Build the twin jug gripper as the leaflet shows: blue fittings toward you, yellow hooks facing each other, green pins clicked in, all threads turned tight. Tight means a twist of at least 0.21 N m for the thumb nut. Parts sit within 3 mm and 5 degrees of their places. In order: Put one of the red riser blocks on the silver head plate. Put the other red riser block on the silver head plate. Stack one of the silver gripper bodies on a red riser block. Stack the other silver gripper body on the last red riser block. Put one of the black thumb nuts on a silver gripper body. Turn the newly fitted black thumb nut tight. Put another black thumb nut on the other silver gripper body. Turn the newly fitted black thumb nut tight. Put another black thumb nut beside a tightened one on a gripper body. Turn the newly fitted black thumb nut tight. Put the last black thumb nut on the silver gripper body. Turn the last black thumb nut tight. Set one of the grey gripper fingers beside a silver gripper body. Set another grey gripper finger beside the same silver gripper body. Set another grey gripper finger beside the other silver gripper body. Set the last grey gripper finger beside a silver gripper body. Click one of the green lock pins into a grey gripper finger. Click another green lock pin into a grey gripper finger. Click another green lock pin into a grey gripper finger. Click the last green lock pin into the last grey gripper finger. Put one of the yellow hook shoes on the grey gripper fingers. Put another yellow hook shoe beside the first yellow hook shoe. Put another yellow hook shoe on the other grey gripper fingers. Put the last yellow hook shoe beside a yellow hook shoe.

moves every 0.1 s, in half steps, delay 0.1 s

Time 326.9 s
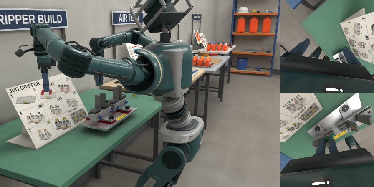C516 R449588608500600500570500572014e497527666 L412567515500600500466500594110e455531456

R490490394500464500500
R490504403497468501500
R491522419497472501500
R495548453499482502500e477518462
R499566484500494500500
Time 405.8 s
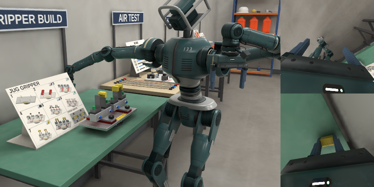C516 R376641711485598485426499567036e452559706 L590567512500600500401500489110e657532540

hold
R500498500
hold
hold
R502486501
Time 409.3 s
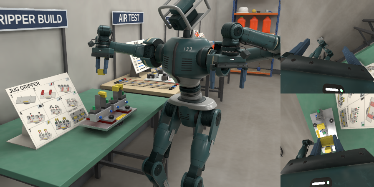C516 R454571606490598481410500544036e447543689 L590567512500600500401500489110e656532540

R519510413e495488417
R512534441497496501500
R504558475
R499566497
R499558502
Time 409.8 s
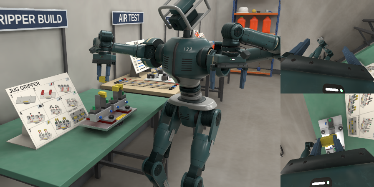C516 R457577590491598480409500541036e445542672 L590567512500600500401500489110e656532540

R500540500
R500526500
R499514502
hold
R500500500
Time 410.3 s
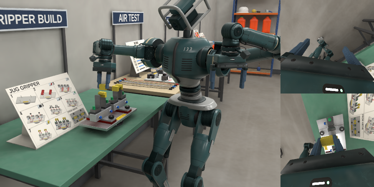C516 R457587590491597480409500541036e444546674 L590567512500600500401500489110e656532540

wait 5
R499500497
hold
R500500500
hold
hold
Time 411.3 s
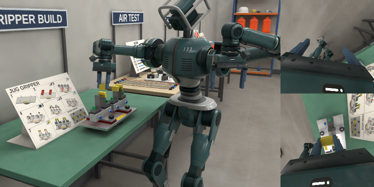C516 R457587590491598480409500541036e444546673 L590567512500600500401500489110e656532540

R486504493500502500500
R472508488
R469516487
R472522488499502502500
R481522493
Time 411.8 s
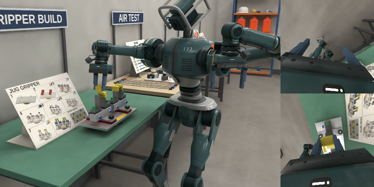C516 R452589588491598480409500542036e444547673 L590567512500600500401500489110e656532540

R493518496
R498512499
R500510500
R500512500
R500512500
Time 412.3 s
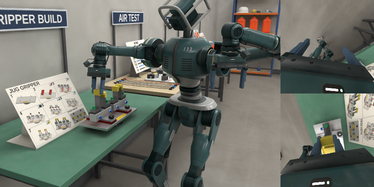C516 R450594587490597480409499542036e444549672 L590567512500600500401500489110e656532540

hold
R500502500
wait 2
R500508500
R500516500
R500518500
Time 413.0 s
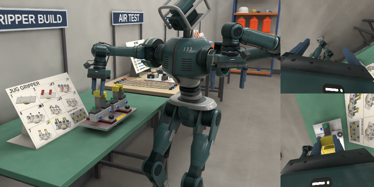C516 R450595587490597480409499542036e444550672 L590567512500600500401500489110e656532540

R500514500
R499510502
R500508500
R500504500
hold
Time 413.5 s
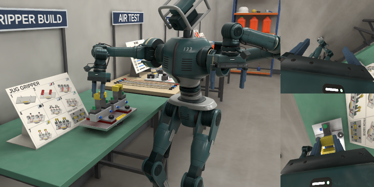C516 R450599587490597480409499542036e444551673 L590567512500600500401500489110e656532540

hold
R500502500500500500512
hold
R500502500
hold
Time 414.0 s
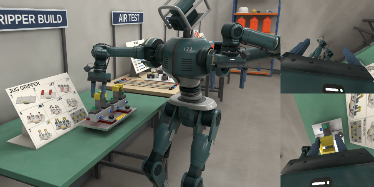C516 R450599587490597480409499542048e444551673 L590567512500600500401500489110e656532540

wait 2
R500486500
R500470500
R500448500e502474492
R500432500503500499540
R501420503509498496540
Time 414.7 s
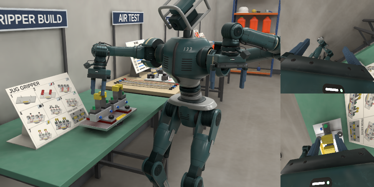C516 R450594587490597480410499543048e444548673 L590567512500600500401500489110e656532540

R503418504517498493540
R503430504520500492540
R504446504519500489537
R503462504516500490500
R501474503512500495500
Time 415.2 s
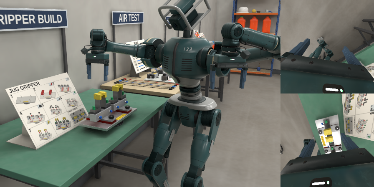C516 R450575588496600493409500542091e445540665 L590567512500600500401500489110e656532540

R501486503508500497500e504482487
R499492502505500498500e504482491
R500496500e503490495
hold
hold
